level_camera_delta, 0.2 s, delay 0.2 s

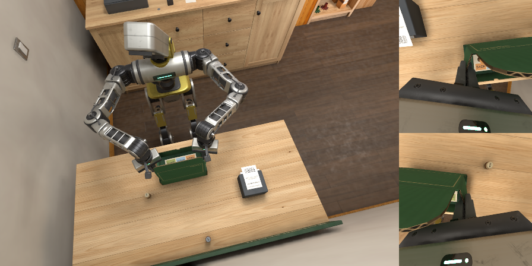R -252 943 268, 5 99 -10, -85 -1 -52, 3. L -9 943 322, -1 98 -19, -99 1 13, 3. Base. Camera 1132, -4 90 43, 100 4 0

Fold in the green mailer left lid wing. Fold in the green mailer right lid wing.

R508508522484539491501 L483509517482461501501
